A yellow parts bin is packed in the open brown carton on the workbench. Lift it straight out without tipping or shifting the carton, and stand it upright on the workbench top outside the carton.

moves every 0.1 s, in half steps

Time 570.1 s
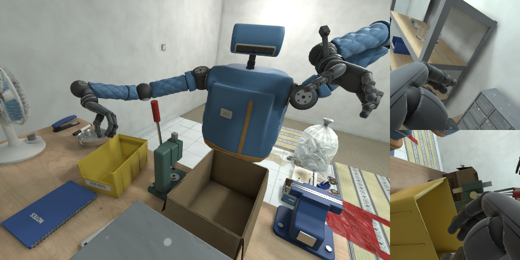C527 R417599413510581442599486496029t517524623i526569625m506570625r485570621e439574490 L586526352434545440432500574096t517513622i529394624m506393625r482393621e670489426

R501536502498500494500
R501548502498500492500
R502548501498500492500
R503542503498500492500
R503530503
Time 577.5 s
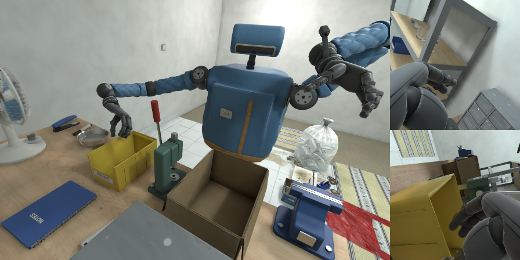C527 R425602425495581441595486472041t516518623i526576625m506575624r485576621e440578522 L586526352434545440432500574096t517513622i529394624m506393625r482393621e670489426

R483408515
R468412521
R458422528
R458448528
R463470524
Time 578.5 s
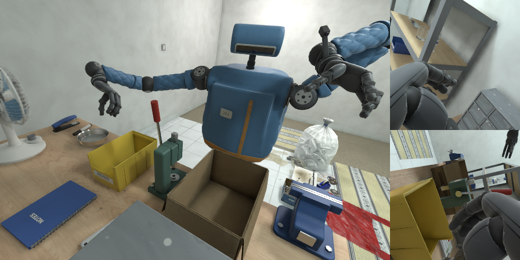C527 R414582433495581441595486472041t516518623i526576625m506575624r485576621e438570517 L586526352434545440432500574096t517513622i529394624m506393625r482393621e670489426

hold
hold
hold
hold
hold
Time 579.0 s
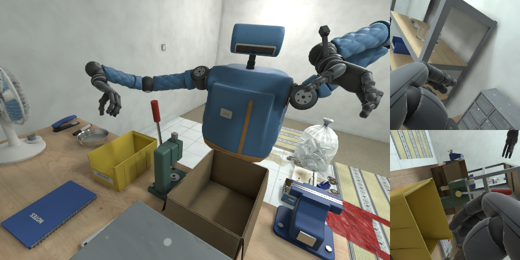C527 R414582433495581441595486472041t516518623i526576625m506575624r485576621e438570517 L586526352434545440432500574096t517513622i529394624m506393625r482393621e670489426

done
